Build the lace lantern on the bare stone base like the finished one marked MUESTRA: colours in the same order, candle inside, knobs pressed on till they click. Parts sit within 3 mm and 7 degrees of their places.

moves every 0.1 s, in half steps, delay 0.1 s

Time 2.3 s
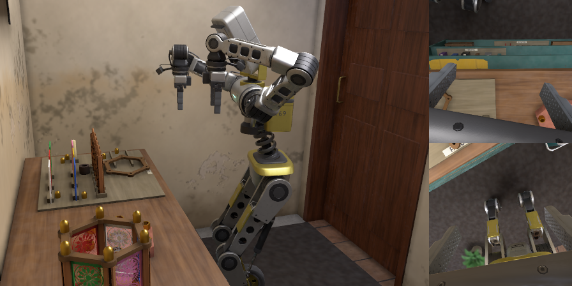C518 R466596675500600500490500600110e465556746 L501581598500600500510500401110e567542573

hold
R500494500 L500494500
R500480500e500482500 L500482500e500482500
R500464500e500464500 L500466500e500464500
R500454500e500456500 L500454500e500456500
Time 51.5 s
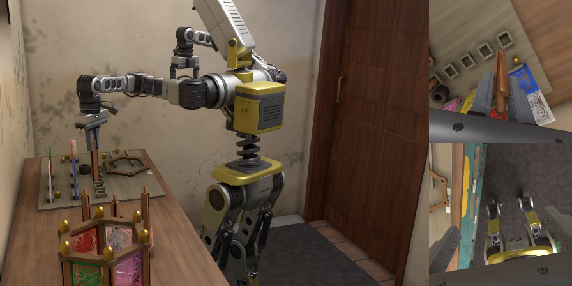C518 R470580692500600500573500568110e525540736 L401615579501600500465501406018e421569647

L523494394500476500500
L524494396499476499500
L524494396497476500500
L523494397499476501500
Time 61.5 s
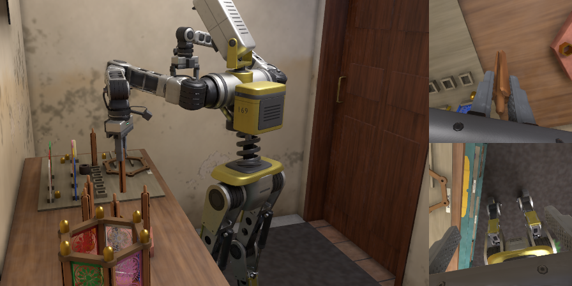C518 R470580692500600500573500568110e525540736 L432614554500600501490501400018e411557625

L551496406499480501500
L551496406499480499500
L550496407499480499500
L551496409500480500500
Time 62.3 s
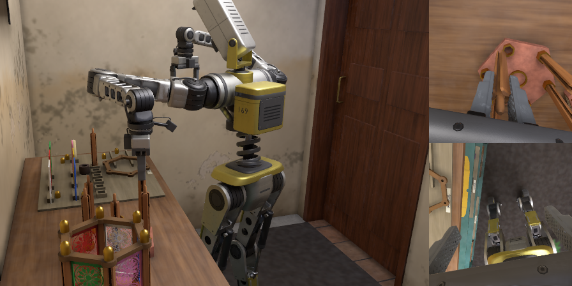C518 R470580692500600500573500568110e525540736 L452614518500600501516501401018e412558578

L506514489
hold
hold
hold
L497506500499498499500
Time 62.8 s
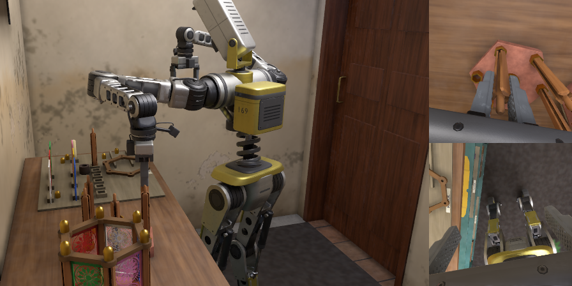C518 R470580692500600500573500568110e525540736 L453615517500600501517501401018e412559576

L497516500
L497522500
L500524500499500501500
L500522500
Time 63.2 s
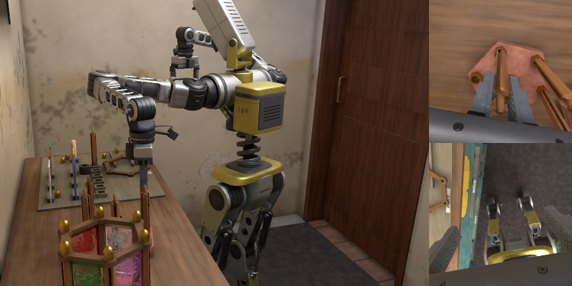C518 R470580692500600500573500568110e525540736 L452620517500600500518500402018e412559577

L500518500
L499510499
hold
hold
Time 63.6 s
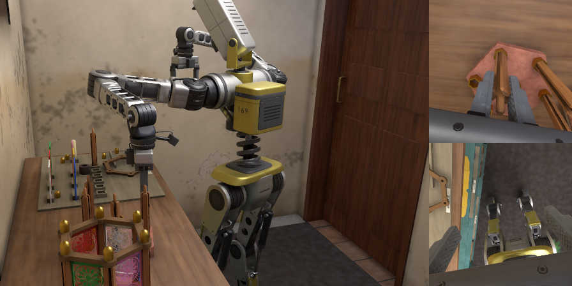C518 R470580692500600500573500568110e525540736 L452622517500600500518500402018e412559576

L499502499500500500517
hold
hold
hold
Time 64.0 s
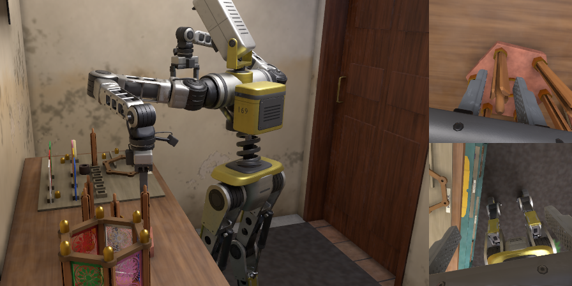C518 R470580692500600500573500569110e525540736 L452622517500600500518500402035e412559576

L501490501
L500476500
L500450500
L500422500
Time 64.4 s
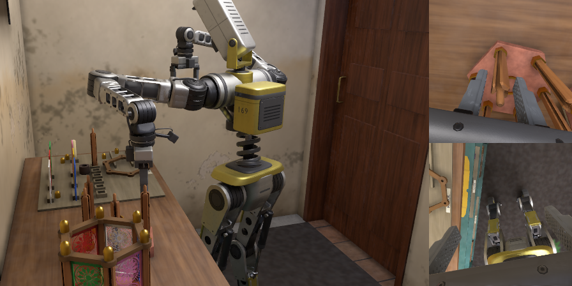C518 R470580692500600500573500568110e525540736 L452614517500600500518500402035e412558577

L494416511500502500500
L484430529500506500500
L483454531500506500500
L491482517e500472520
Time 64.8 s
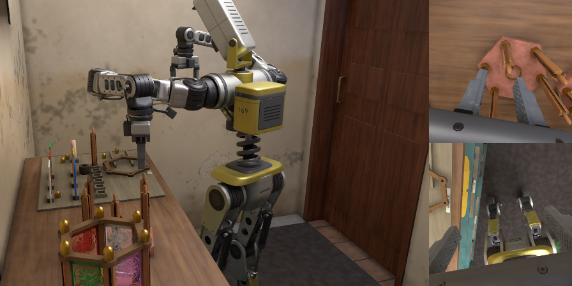C518 R470580692500600500573500568110e525540736 L450601522500600499515499401035e411557582

Le507454510
Le511446509
Le514446509
Le517444509
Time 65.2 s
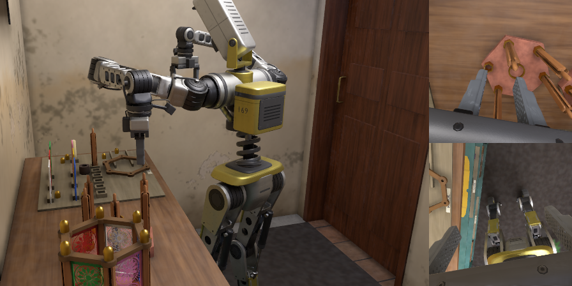C518 R470580692500600500573500568110e525540736 L450601522500600500515500401035e413546584

Le518446507
Le520448509
Le524448505
Le528448503
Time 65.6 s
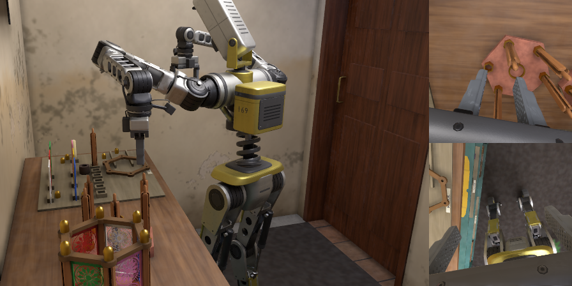C518 R470580692500600500573500568110e525540736 L450601522500600500515500401035e417534585

L497500500500502500500e531448503
Le534450501
Le537450501
Le540454498
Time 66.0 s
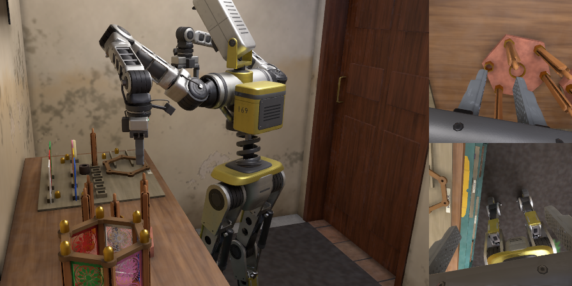C518 R470580692500600500573500568110e525540736 L449601522500600500514500401035e425523586

Le541456496
Le543458495
L493500513500502500505e542460506
L475500549500508500500e528466543
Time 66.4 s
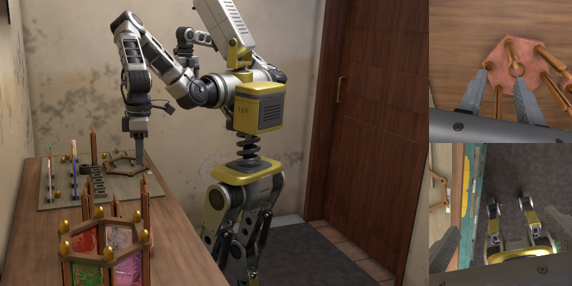C518 R470580692500600500573500568110e525540736 L449601523500600500514500401037e434513586

L458500580500516500500e509476575
L452502594500518500500e500486589
L450504595501518499500e503494592
L449504594501518499500e508498592
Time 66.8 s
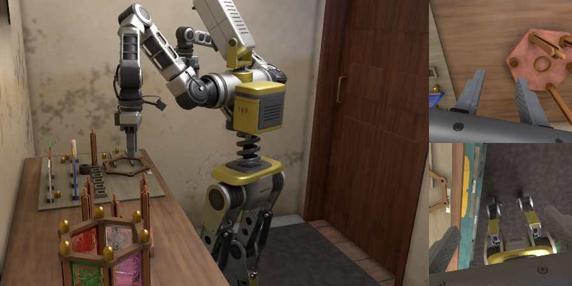C518 R470580692500600500573500568110e525540736 L439601542500600499501499400040e436510604

L449504594500518500500
L450504595501518501500
L450506595503518500500
L449506594501518501500e527512580
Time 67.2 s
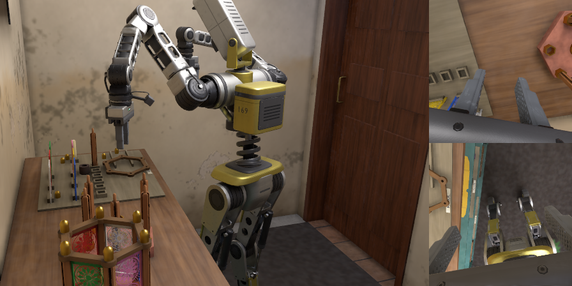C518 R470580692500600500573500568110e525540736 L426603565501600499485499401040e439512625

L449504594501518501500e533512574
L450504595501518501500e533516568
L449504594501518501500e531522567
L449504594503520500500e529524558
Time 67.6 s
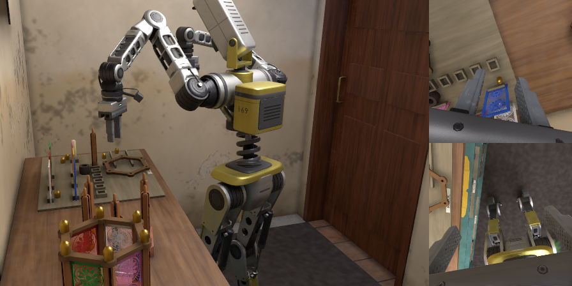C518 R470580692500600500573500568110e525540736 L415604586500600499471499404040e446516641

L449504594503520500500e529524550
L449504594501518501500e528522546
L448504592500518500500e522524540
L446504594501518501500e518524533
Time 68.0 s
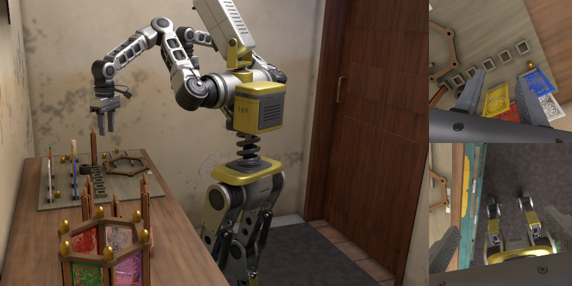C518 R470579692500600500573500569110e525540736 L405605605501600499459499409040e452522652

L447504595501518501500e514524529
L449504594503518500500e509524524
L449504594503518500500e502524520
L448504592500518500500e497524517
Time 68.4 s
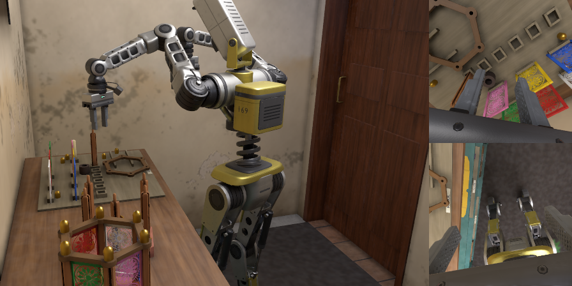C518 R470580692500600500573500568110e525540736 L394606626501600500447500415040e454528658

L449506591500518500500
L453508590501518501500
L458512580501516501500
L471518553501510501500
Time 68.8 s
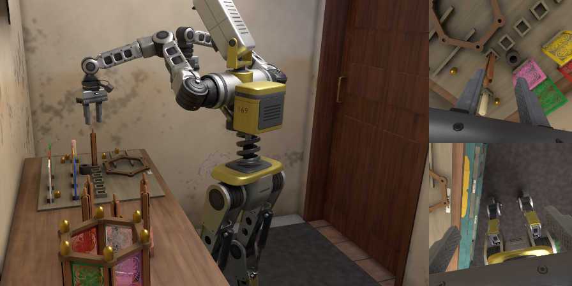C518 R470580692500600500573500568110e525540736 L384608645500600499436500423040e451534661

L484520527501504501500
L494512508
hold
hold
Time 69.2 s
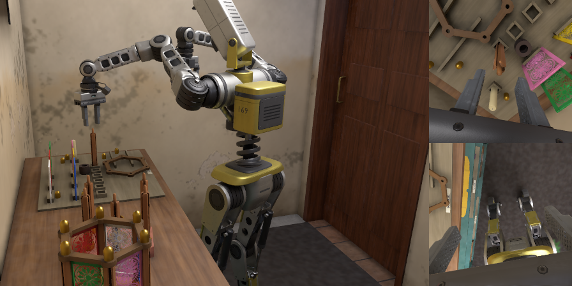C518 R470580692500600500573500568110e525540736 L382611649500600499435500424040e450536662

hold
L500512500
L501524501501502499500
L503542500e489510500
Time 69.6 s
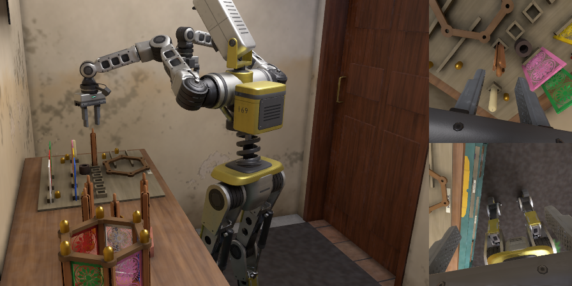C518 R470580692500600500573500568110e525540736 L382613649500600500434500425040e449537662

L501554499
L501556499
L501552501
L501540501
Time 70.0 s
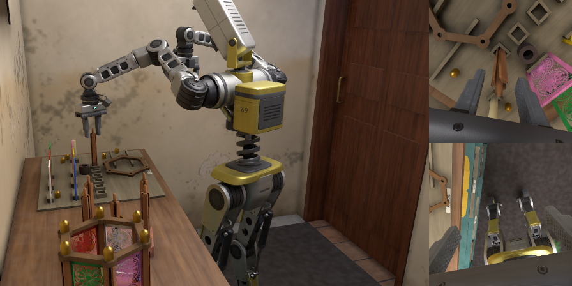C518 R470580692500600500573500568110e525540736 L382625649501600500434501425040e446542663

L500524500
L499510499
hold
hold
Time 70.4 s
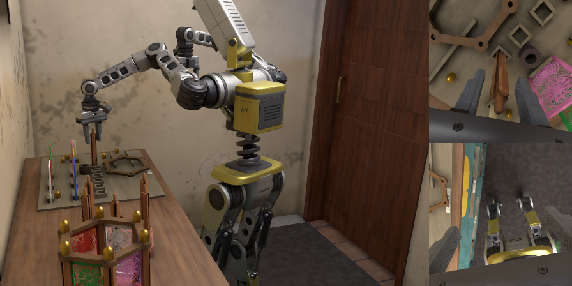C518 R470580692500600500573500568110e525540736 L382628649501600500434500425040e446544663

L500500500500498500460
hold
L500500500500500500500
hold
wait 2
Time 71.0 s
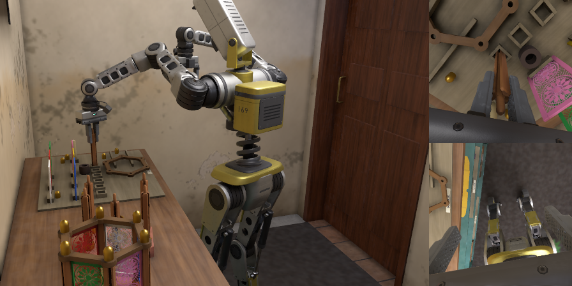C518 R470580692500600500573500568110e525540736 L382628649501600500434500425018e446544663

hold
L500484500
L503466497
L507452482
L513448462500502500500
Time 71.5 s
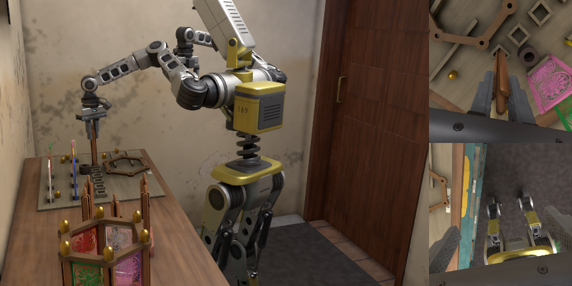C518 R470580692500600500573500568110e525540736 L383620646500600500434500425018e447540663

L525462437500504500500e510458482
L535482416e503460477
L538492404500504500500
L538494402
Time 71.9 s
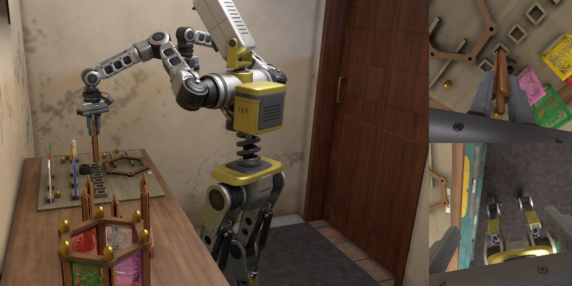C518 R470580692500600500573500569110e525540736 L389616630500600501432500426018e448532658

L538496402499504499500
L538496402499504499500e478470463
L538496402e477468456
L538496404500504500500e474470453
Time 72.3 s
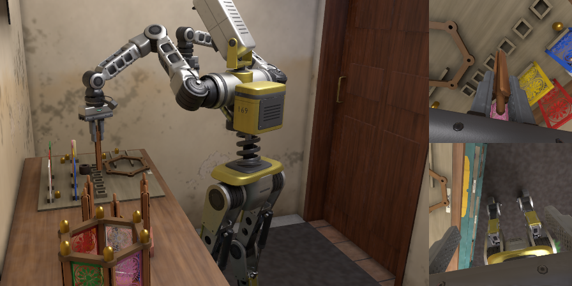C518 R470580692500600500573500569110e525540736 L398615608500600500431501428018e444525650

L538494404e473474449
L538494402499504499500e471474442
L538496402499504499500
L537496403500504500500
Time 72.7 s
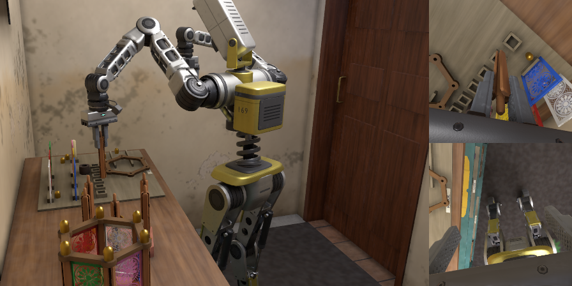C518 R470580692500600500573500568110e525540736 L407614586501600501428501430018e438519637

L537496403499504501500
L538496404497504500500
L538496404e480484419
L537494403500504500500e485486412
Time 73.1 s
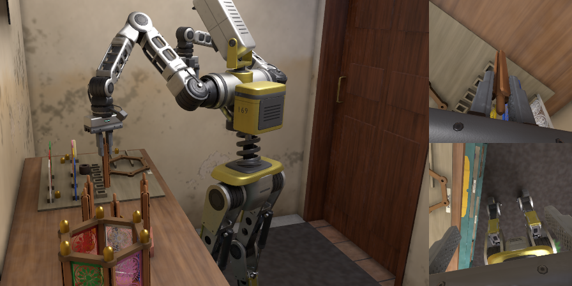C518 R470580692500600500573500568110e525540736 L415613565500600500427501432018e432515620

L537496400500504500500e487494415
L538496402500504500500e490500418
L537494403e493502418
L537496403497504500500e497506419
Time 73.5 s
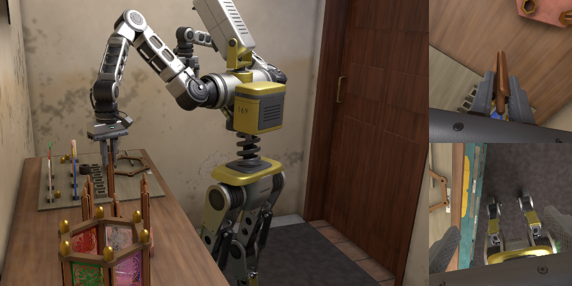C518 R470580692500600500573500568110e525540736 L424612543500600501425501434018e430515600

L536500407497504500500
L533504416e493522432
L524510441500502500500e484528452
L513518468e486524471
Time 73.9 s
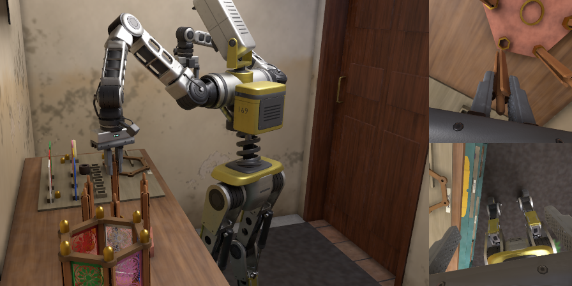C518 R470579692500600500573500569110e525540736 L431613525500600501423501436018e428519585

L504512487
L500504497
hold
hold
L501508501
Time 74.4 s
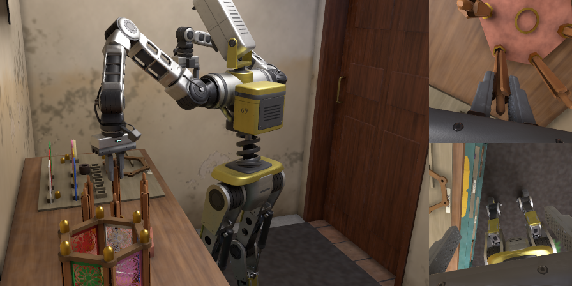C518 R470580692500600500573500568110e525540736 L432615524500600500423500436018e428521583

L504516501499498501500
L504522501
L501524501e489514494
L499524501e485520495
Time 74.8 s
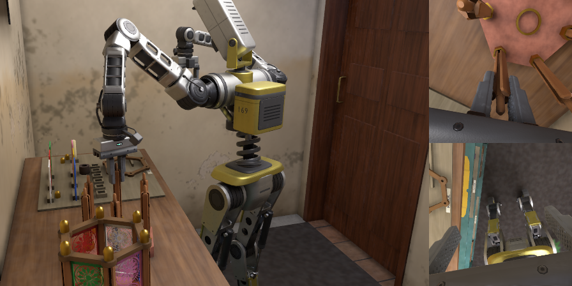C518 R470579692500600500573500569110e525540736 L433619524500600500424500436018e427522582

L497522500e487516496
Le494510497
L500504500
hold
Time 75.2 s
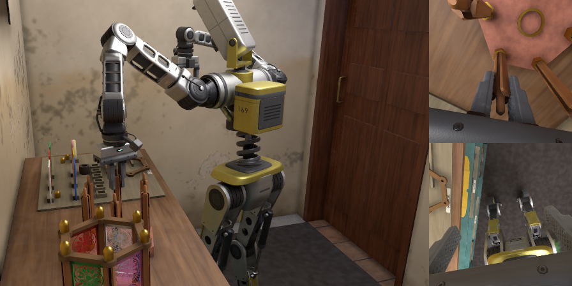C518 R470580692500600500573500568110e525540736 L432622524500600500424500436018e425525582

hold
L499504499500500500517
hold
hold
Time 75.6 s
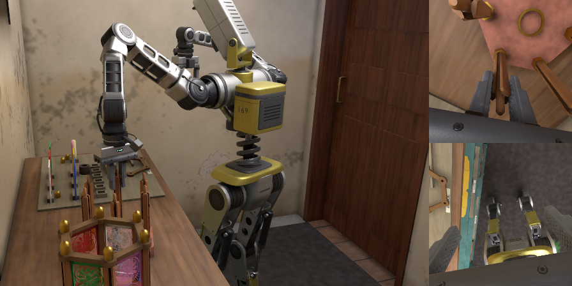C518 R470580692500600500573500568110e525540736 L432622524500600500423500436035e425525582

hold
L500496500
L500482500
L500466500
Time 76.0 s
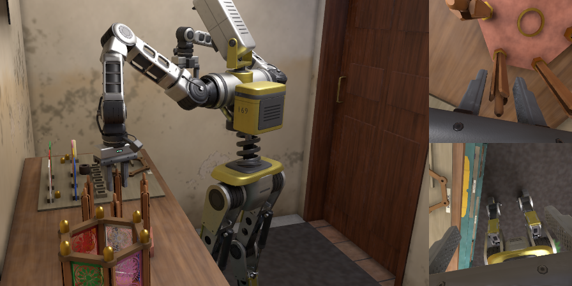C518 R470580692500600500573500568110e525540736 L432622524500600500424500436035e425524582

L497444506500502500500
L494430514500506500525
L484448532500516500500
L475480549501526499500
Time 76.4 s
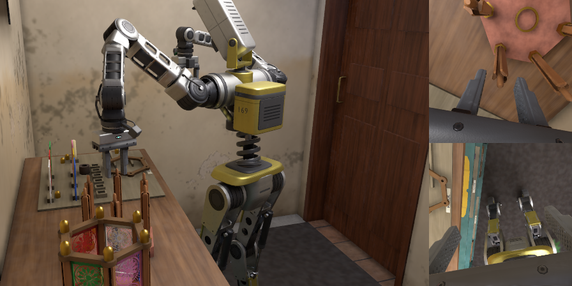C518 R470580692500600500573500568110e525540736 L431609526500600499421499438061e427519591

L468504562501532499500
L463516569500536500500
L465522573501538501500
L465522573501536501500
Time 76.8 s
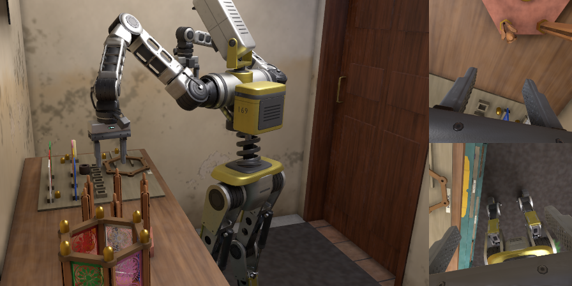C518 R470580692500600500573500568110e525540736 L424610540500600499408500460060e428516602

L463522572500536500500e513488540
L463522572500536500500
L463520572501536501500
L463520572500536500500
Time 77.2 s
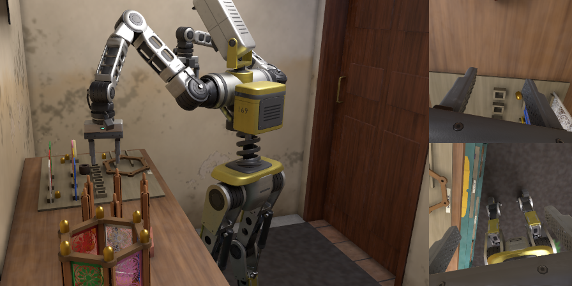C518 R470580692500600500573500568110e525540736 L416615556500600500401500487060e431515611

L463522572500538500500
L463522572501538501500
L463520572501536501500
L463520572500536500500
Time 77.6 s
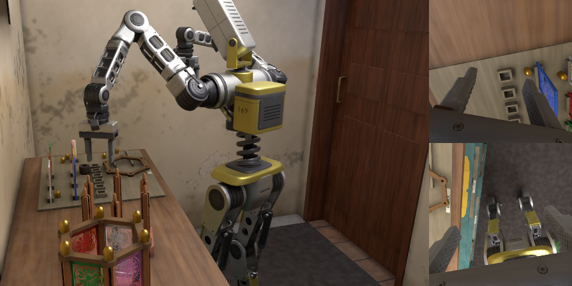C518 R470580692500600500573500568110e525540736 L407621574500600500402500520060e432515619

L463522572500536500500
L463522572501536501500
L465522573503536500500
L463520572500538500500e498512524
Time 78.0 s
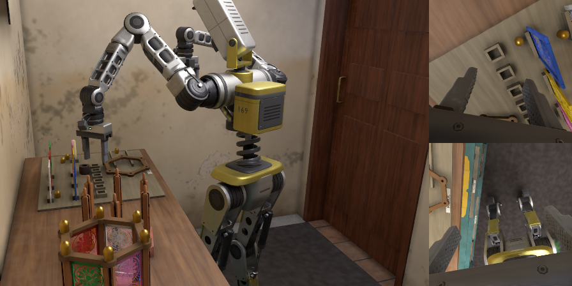C518 R470580692500600500573500568110e525540736 L400625588500600500410500543060e432518626

L463522572500538500500
L463522572501536501500
L463522572501536501500
L463520572500536500500
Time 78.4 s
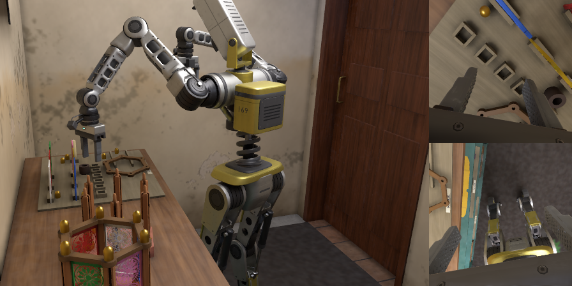C518 R470580692500600500573500568110e525540736 L391630604500600500426500567060e431522632

L463520572500536500500
L463522572500536500500
L465522570500536500500e495538535
L463522569503536500500e499546545
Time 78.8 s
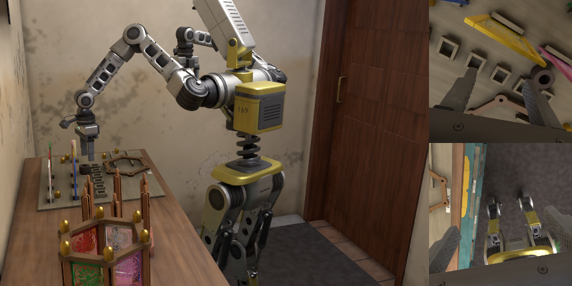C518 R470580692500600500573500568110e525540736 L382636622500600499451501587060e430530640

L465528567503536500500e499556548
L468534562501532501500e499562545
L479536542500522500500e499554534
L488532520500510500500e498542521
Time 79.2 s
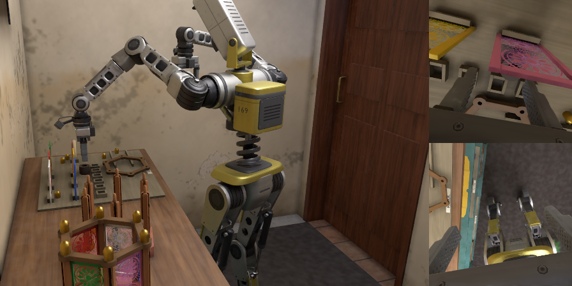C518 R470580692500600500573500568110e525540736 L376642635500600500471500596060e430543650

L494520506e498524510
hold
hold
hold
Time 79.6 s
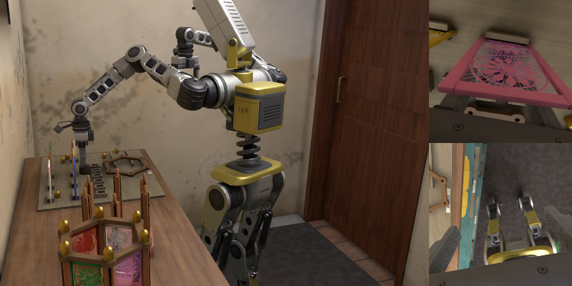C518 R470580692500600500573500568110e525540736 L375645636500600500473500596060e429546651

hold
hold
L501500499
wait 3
L501508501
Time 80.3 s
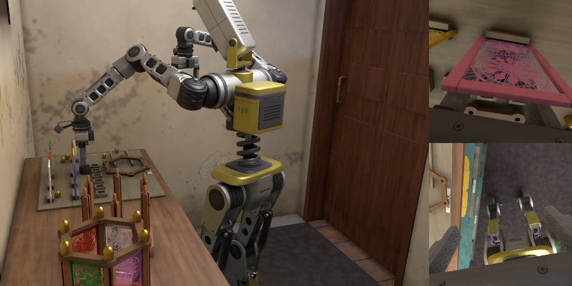C518 R470580692500600500573500568110e525540736 L375645636500600500473500596060e430545651

L501518501e500518508
L500528500e500534514
L499534501e500538514
L499528501e500534511
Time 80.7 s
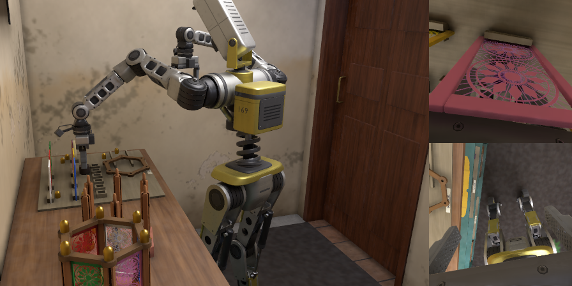C518 R470580692500600500573500569110e525540736 L375651636500600500473500596060e429552653

L500520500e501522507
Le501512504
L499502499
hold
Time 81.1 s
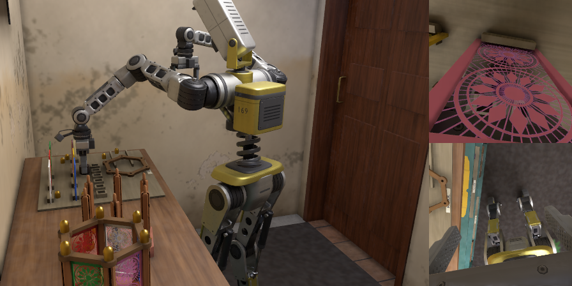C518 R470580692500600500573500568110e525540736 L375653636500600500473500596060e429555654

L500500500500500500460
L500500500500500500460
L500500500500500500460
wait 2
L500500500500500500460
L500500500500500500490
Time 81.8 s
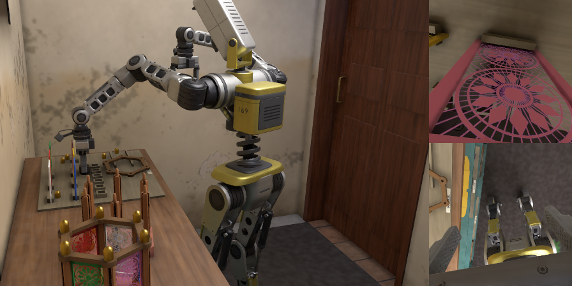C518 R470580692500600500573500568110e525540736 L375653636500600500473500596039e429555654

L500500500500500500490
L500500500500500500490
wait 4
L500484500e507498507
L500464500e517492514
L501436499
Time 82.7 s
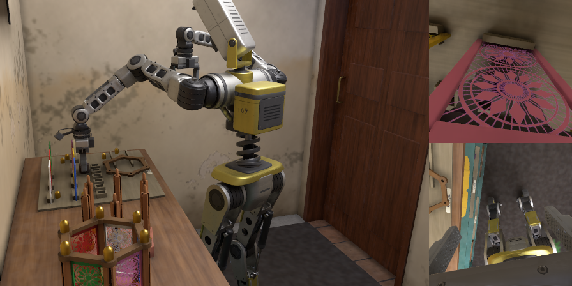C518 R470580692500600500573500569110e525540736 L375650636500600500473500596039e431554656

L504414493500502500500
L515416472
L526430447500504500500
L534448426500506500500
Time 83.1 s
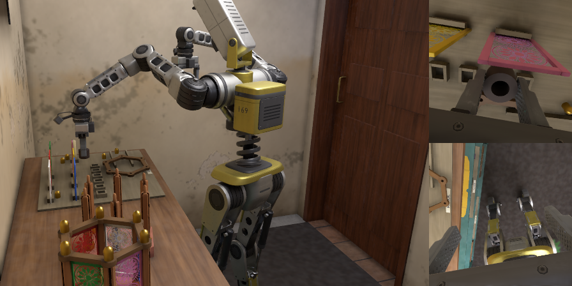C518 R470580692500600500573500568110e525540736 L378632630499600500475500597039e436542655

L540462414499506499500
L543468409499508499500
L541468407500508500500
L541468407500506500500
